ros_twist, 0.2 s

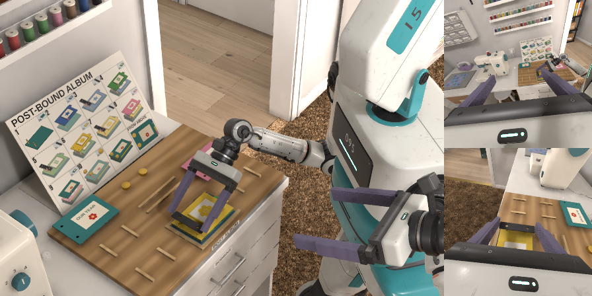R 471 -177 81, 62 53 -58, 65 -76 0, 99. L 296 230 481, 66 -66 -37, -72 -69 -6, 128. Base. Camera 609 899 1279, -15 -73 -66, -98 21 -1

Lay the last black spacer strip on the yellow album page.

right_twist: {linear: {x: 0.000, y: 0.000, z: -0.042}, angular: {x: 0.00, y: 0.00, z: 0.00}}
right_gripper: {position: 0.090}
left_twist: {linear: {x: 0.000, y: 0.000, z: 0.000}, angular: {x: 0.00, y: 0.00, z: 0.00}}
left_gripper: {position: 0.128}
cmd_vel: {linear: {x: 0.000, y: 0.000}, angular: {z: 0.00}}
